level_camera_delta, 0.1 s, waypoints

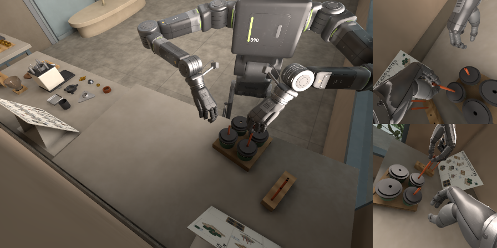R 40 635 547, 0 100 -1, 48 -1 -88, 22, tips 15 28 125, 24 65 125, 6 66 125, -10 40 66, -21 39 60. L 205 600 447, 0 100 1, 88 -1 48, 0, tips 15 -40 124, 24 -53 125, 6 -56 125, -10 -40 64, -21 -39 58. Base. Camera 847, -7 78 62, 100 9 0

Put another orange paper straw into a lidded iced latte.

R501500500498500500499t500500500i500500500m500500500r500500500l500500500 L500519510t500498500i500501500m500500499r500500500l501500500 B500500500
